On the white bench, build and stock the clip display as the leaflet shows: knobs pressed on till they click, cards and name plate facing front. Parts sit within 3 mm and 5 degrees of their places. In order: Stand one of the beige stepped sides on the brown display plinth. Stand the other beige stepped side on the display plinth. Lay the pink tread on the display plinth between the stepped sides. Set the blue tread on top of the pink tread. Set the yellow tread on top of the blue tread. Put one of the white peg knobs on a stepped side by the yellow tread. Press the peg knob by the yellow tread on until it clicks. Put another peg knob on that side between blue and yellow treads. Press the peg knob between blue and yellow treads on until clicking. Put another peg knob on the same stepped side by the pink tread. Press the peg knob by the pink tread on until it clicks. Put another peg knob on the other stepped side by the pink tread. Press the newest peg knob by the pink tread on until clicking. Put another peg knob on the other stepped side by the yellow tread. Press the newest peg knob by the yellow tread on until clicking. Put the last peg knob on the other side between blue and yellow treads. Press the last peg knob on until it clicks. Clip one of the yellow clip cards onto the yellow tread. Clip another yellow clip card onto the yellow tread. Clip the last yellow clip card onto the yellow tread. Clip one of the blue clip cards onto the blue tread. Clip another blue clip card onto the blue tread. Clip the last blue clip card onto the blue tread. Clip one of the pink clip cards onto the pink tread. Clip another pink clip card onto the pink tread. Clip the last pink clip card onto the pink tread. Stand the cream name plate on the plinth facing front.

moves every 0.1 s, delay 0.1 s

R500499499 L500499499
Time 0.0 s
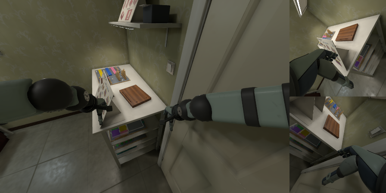C538 R530599327499600500488500599081t513490603i518589604m503590605r489590602e568509259 L453586326500600500511500401080t513510603i518411604m503411605r489410602e408522256 E493538

B500502500
B501508501
B503516503
B504524504
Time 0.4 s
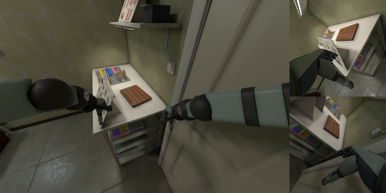C538 R529599328499600500488500599081t513490603i518589604m503590605r489590602e566509259 L452586326499600500511500401080t513510603i518411604m503411605r489410602e406522256 E493538

L495501499 B505532505
B506539506
B507546507
B508551507
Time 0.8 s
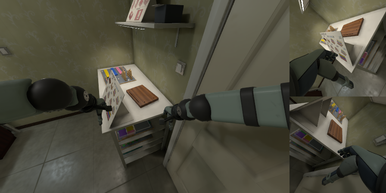C538 R529599327499600500488500599081t513490603i518589604m503590605r489590602e567508259 L452586326500600500511500401080t513510603i518411604m503411605r489410602e407522256 E493538

B508555508
B509559509
B509563510
B510564510
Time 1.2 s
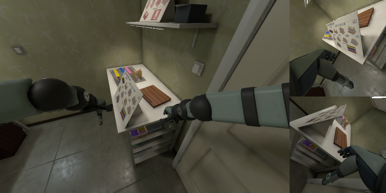C538 R530599327499600500488500599081t513490603i518589604m503590605r489590602e568509259 L453586326500600500511500401080t513510603i518411604m503411605r489410602e408522256 E493538

B510565510
B510565510
B509565510
B509562509
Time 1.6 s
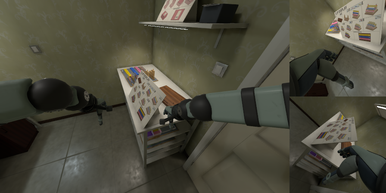C538 R530599327499600499489500599081t513490603i518589604m503590605r489590602e568508259 L453586326500600500511500401080t513510603i518411604m503411605r489410602e409522255 E493538

B509560509
B509556508
B508552508
B507546507
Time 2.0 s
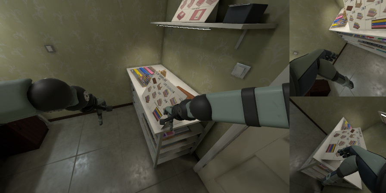C538 R530599327499600500489500599081t513490603i518589604m503590605r489590602e569508259 L453586326500600500511500401080t513510603i518411604m503411605r489410602e409522256 E493538

B506540506
R504500498 B505534505
B504525504
B503518503
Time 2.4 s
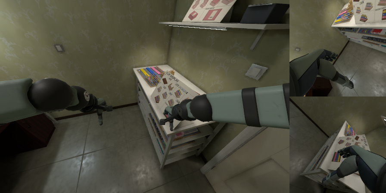C538 R530599327500600500489500599081t513490603i518589604m503590605r489590602e570509259 L453586326500600500511500401080t513510603i518411604m503411605r489410602e410522256 E493538

B502510502
hold
B503502498
B507504496
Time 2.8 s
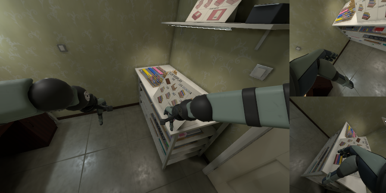C538 R530599327499600500489500599081t513490603i518589604m503590605r489590602e568509259 L453586326500600500511500401080t513510603i518411604m503411605r489410602e408522256 E493538

B511507494
B514509493
B518511490
B522513488
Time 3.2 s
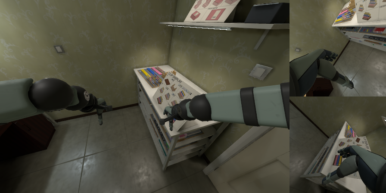C538 R530600328499600500488500599081t513490603i518589604m503590605r489590602e568509260 L453586326500600500511500401080t513510603i518411604m503411605r489410602e408522256 E493538

B526516486
B529518485
B532519483
B536521481
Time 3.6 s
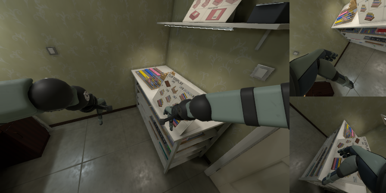C538 R530600328499600500488500599081t513490603i518589604m503590605r489590602e568509260 L453586326500600500511500401080t513510603i518411604m503411605r489410602e408522256 E493538

B539523479
B542525478
B545526476
B549528474
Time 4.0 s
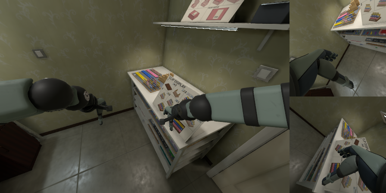C538 R530599328499600500488500599081t513490603i518589604m503590605r489590602e568509260 L453586326500600500511500401080t513510603i518411604m503411605r489410602e408522256 E493538

B550529473
B551530473
B555531472
B556532471
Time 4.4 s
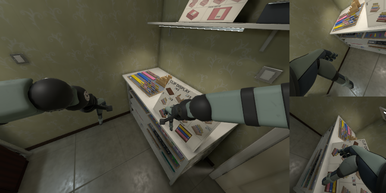C538 R530599328499600500488500599081t513490603i518589604m503590605r489590602e568509260 L453586326500600500511500401080t513510603i518411604m503411605r489410602e408522256 E493538

B557533470
B560534468
B561535468
B561536467
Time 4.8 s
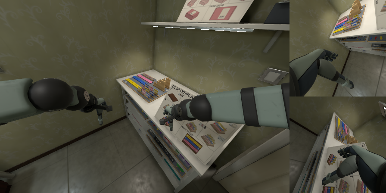C538 R530599328499600500488500599081t513490603i518589604m503590605r489590602e568509260 L453586326500600500511500401080t513510603i518411604m503411605r489410602e408522256 E493538

B561535467
B564536467
B563536468
B562536467
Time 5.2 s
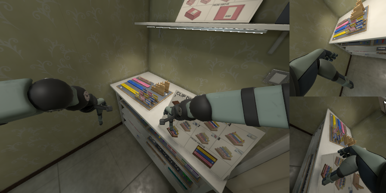C538 R530599327499600500488500599081t513490603i518589604m503590605r489590602e568509259 L453586326500600500511500401080t513510603i518411604m503411605r489410602e408522256 E493538

B562535466
B562535467
B562535468
B561535468
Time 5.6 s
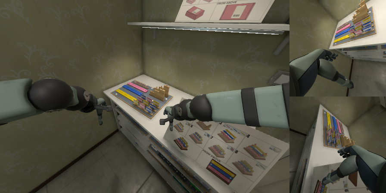C538 R530599327499600500488500599081t513490603i518589604m503590605r489590602e568509259 L453586326500600500511500401080t513510603i518411604m503411605r489410602e408522256 E493538

B559534469
B556533470
B555532471
B553531472
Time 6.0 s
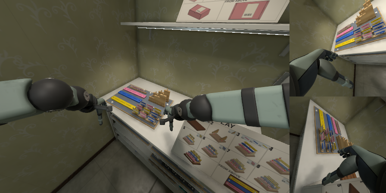C538 R530600327499600499489500599081t513490603i518589604m503590605r489590602e569508258 L453586326500600499511499401080t513510603i518411604m503411605r489410602e409522255 E493538

B551530473
B549528474
B546526476
B544526477
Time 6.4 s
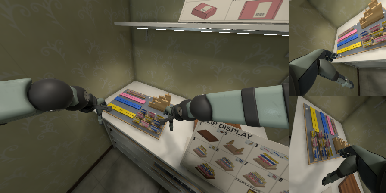C538 R530599327499600500488500599081t513490603i518589604m503590605r489590602e569508259 L453586326500600500511500401080t513510603i518411604m503411605r489410602e409522255 E493538

B540524478
B537522480
B534520482
B531518484
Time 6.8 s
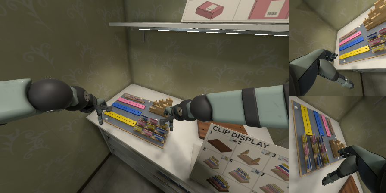C538 R530599327499600500489500599081t513490603i518589604m503590605r489590602e569508258 L453586326500600500511500401080t513510603i518411604m503411605r489410602e409522255 E493538

B528516485
B523514487
B519512490
B516510492
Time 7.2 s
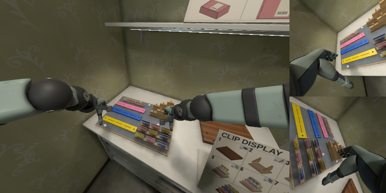C538 R530600327499600499489501599081t513490603i518589604m503590605r489590602e568508258 L453586326500600499511499401080t513510603i518411604m503411605r489410602e408522255 E493538

B513508493
B509505495
B504503498
hold
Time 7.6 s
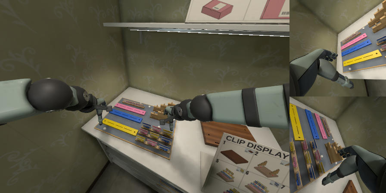C538 R530600327499600499489501599081t513490603i518589604m503590605r489590602e569508258 L453586326500600499511499401080t513510603i518411604m503411605r489410602e409522255 E493538

hold
hold
hold
hold
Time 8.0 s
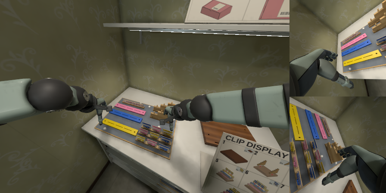C538 R530599327499600500488500599081t513490603i518589604m503590605r489590602e568509259 L453586326500600500511500401080t513510603i518411604m503411605r489410602e408522256 E493538

hold
hold
hold
E499501
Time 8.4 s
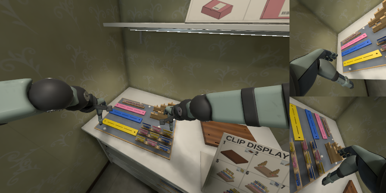C538 R530600327499600500488500599081t513490603i518589604m503590605r489590602e568508259 L453586326500600500511500401080t513510603i518411604m503411605r489410602e408522256 E493538

E484508
E458520
E435531
E429534
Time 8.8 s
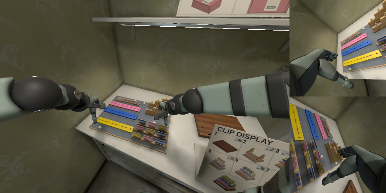C542 R515598331499600499475500597081t513490603i518589604m503590605r489590602e563507269 L439585319500600500525500403080t513510603i518411604m503411605r489410602e405521243 E485542

E446526
hold
hold
hold
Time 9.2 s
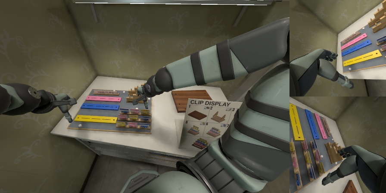C547 R496596333499600499457500590081t513490603i518589604m503590605r489590602e554505281 L424583307500600500542500409080t513510603i518411604m503411605r489410602e404519227 E475547

hold
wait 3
L501502496498501500500
L501509487492503502500
L500519471483505504500e507494501
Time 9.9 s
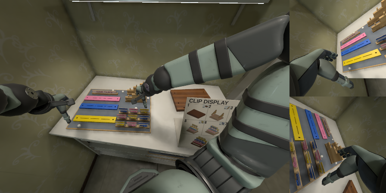C547 R496596333499600499457500590081t513490603i518589604m503590605r489590602e554505281 L423585304499600494541495409080t513510603i518411604m503411605r489410602e404519226 E474547

L500525454474507505500e512490499
L499526439467509504500e515489499
L498522428462508503500e517488499
L498514425462506501500e517488499
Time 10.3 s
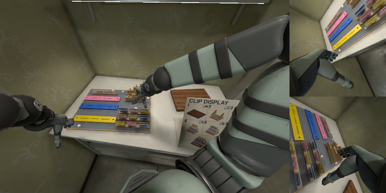C547 R496596333499600499457500590081t513490603i518589604m503590605r489590602e554505281 L422595278489586450532455416080t513510603i518411604m503410605r489410602e410514225 E474547

L499506430465504498500e517490499
L501499443471501497500e514492499
L502496460479500497500e511494500
L502496479489500498500
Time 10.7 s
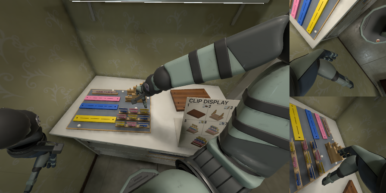C547 R496596333499600499457500590081t513490603i518589604m503590605r489590602e554505281 L421595252489557419527423442080t513510603i518411604m503410605r489410602e416510224 E474547

L501498493
hold
hold
R496510507501503498500t500502501i500498501m500497500r500497500
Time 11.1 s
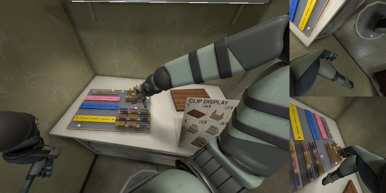C547 R496596333499600499457500590081t513490603i518589604m503590605r489590602e554505281 L421595250490555417527421445080t513510603i518411604m503410605r489410602e416510224 E474547

R492521517501506496500t500506501i500494501m500494500r500494500
R487530526502509494500t500509501i500491501m500491500r500491500
R485535532503511492500t500511500i500490500m500489500r500490500
R485529536503513491500t500511500i500490500m500489500r500489500
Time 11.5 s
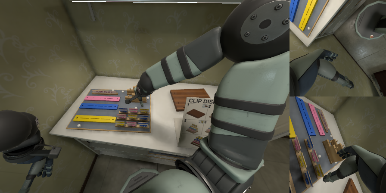C547 R491609345509600501469502595069t513499605i518580605m503581605r490581602e534510291 L421595251490555417527421445080t513510603i518411604m503410605r489410602e416510224 E474547

R488518541502515492500t500511500i500489500m500489500r500489500
R492504544502516492500t500511500i500489500m500489500r500489500
R495492546503516493500t500506500i500493500
R497487543502515494500t500512499i500495499m500497499r500495500
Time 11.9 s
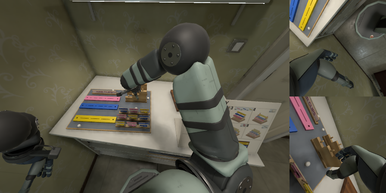C547 R487612364521598500493501600044t513511604i518567605m503568605r490568602e516521298 L422595250490555417527421444080t513510603i518411604m503410605r489410602e417510223 E474547

R498490538502514495500t500499500i500499500m500499500r500499500
R499502522502508497500t500502500i500497500m500497500r500497500
R500512507t500506499i500496500m500498500
R502509500t502525494i500486498m500493499
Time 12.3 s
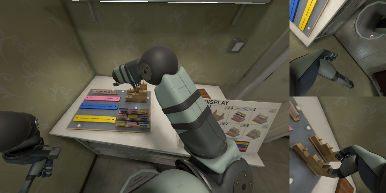C548 R487612375526597498506500600037t513515604i518564605m503565605r490565602e509530301 L422595250490555417527421445080t513510603i518411604m503410605r489410602e417510223 E474547

Rt500501500i500499500m500498500
hold
hold
hold
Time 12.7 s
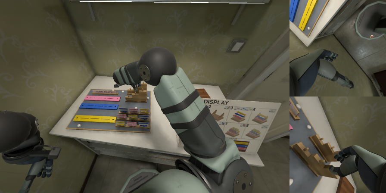C547 R487613375526597499506500600032t513518604i518562605m503563605r490564602e509530302 L422595250490555417527421444080t513510603i518411604m503410605r489410602e417510223 E474547

hold
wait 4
R502499498
hold
hold
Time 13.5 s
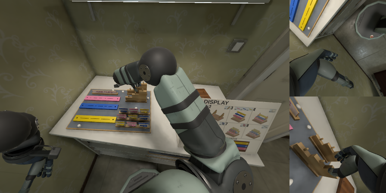C547 R487613375526597499506500600034t513516604i518563605m503563605r490564602e509530302 L422595250490555417527421445080t513510603i518411604m503410605r489410602e417510223 E474547

hold
R501509498500500501500
R502518497
R502522497499500501500
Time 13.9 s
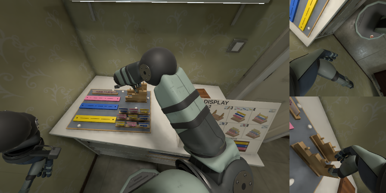C547 R487617374525597499506500600034t513516604i518563605m503563605r490564602e509532303 L422595250490555417527421444080t513510603i518411604m503410605r489410602e417510223 E474547

R501521498499499501500
R501519498
R501518498
R501515499
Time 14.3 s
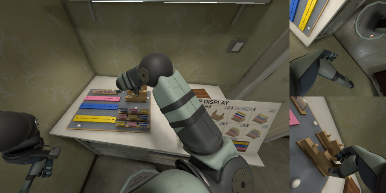C547 R487626374524597498505501600034t513516604i518563605m503563605r490564602e508536306 L422595250490555417527421445080t513510603i518411604m503410605r489410602e417510223 E474547

R501513499
R501507499
R501502499
hold
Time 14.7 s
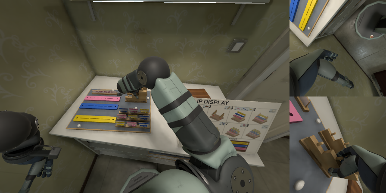C547 R487630373524597498505501600034t513516604i518563605m503563605r490564602e507538307 L422595250490555417527421445080t513510603i518411604m503410605r489410602e417510223 E474547

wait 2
Rt501510501i501496501m500496501
Rt501513499i501491498m500491497
Rt501514498i501491498
Rt502516497i500491498m500492497
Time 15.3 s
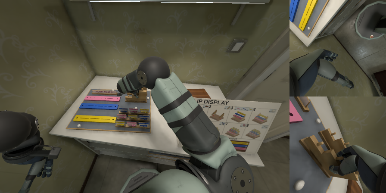C547 R487630373525597498505501600016t513527604i519555604m503556603r490564602e507538307 L422595250490555417527421445080t513510603i518411604m503410605r489410602e417510223 E474547

Rt502514497i500492497m500492496
Rt502513497i499492497m500492496
Rt502516495i499492497
Rt501517494m500492496
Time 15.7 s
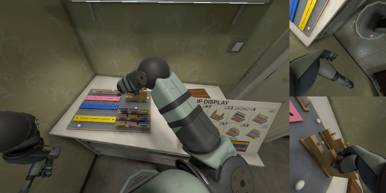C547 R487630373524597498505501600009t514531604i518553603m503553602r490564602e507538307 L422595250490555417527421444080t513510603i518411604m503410605r489410602e417510223 E474547

Rt500518494
Rm501492496
Rt501517494
hold
R501498500
R501492500
R501484500
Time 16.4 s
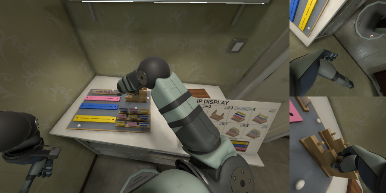C547 R487629373524597498505501600009t513531605i518553603m504553602r490564602e507537307 L422595250490555417527421445080t513510603i518411604m503410605r489410602e417510223 E474547

R501479499
R502478499
R501482499
R501487499
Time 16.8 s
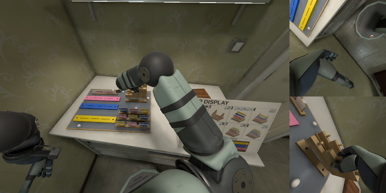C547 R487621374524597498505501600009t514531605i518553603m504552601r490564602e509532304 L422595250490555417527421445080t513510603i518411604m503410605r489410602e417510223 E474547

R501493499
hold
hold
R509498500500495500500
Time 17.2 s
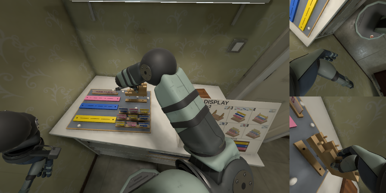C547 R487618373524597498505501600009t514531605i518553603m504552601r490564602e509532303 L422595250490555417527421445080t513510603i518411604m503410605r489410602e417510223 E474547

R518498501500490500500
R526497502499486500500
R530497502498483499500
R531497502499481499500
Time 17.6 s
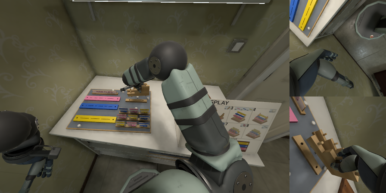C547 R496618375525597501488502599009t514531605i518553603m504552601r490564602e520525305 L422595250490555417527421445080t513510603i518411604m503410605r489410602e417510223 E474547

R531498502499481500500
R531497502499482500500
R532497503499482499500
R532497503498481499500
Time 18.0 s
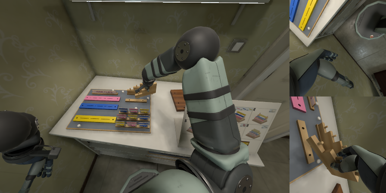C547 R509617376524597507460503592009t514531605i518553603m504552601r490564602e536521306 L422595250490555417527421445080t513510603i518411604m503410605r489410602e417510223 E474547

R531497502498481499500
R532497502499481499500
R532497502499481499500
R532498502498481499500
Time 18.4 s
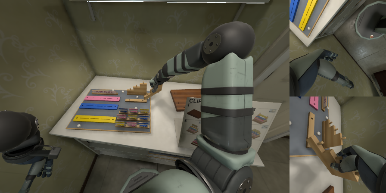C547 R522616378523597512436505576009t514531605i518553603m504552601r490564602e552520306 L422594250490555417527421445080t513510603i518411604m503410605r489410602e416510223 E474547

R531497502499481499500e534508502
R531497502499481499500
R531497502499481499500
R530497502498481499500
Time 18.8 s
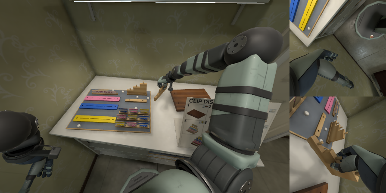C547 R536615379519597517416507554009t514531605i518553603m504552601r490564602e566524306 L421595250490555417527421445080t513510603i518411604m503410605r489410602e416510223 E474547

R530497502498481499500
R530497502499481499500
R531497502499481499500
R531497502499482499500
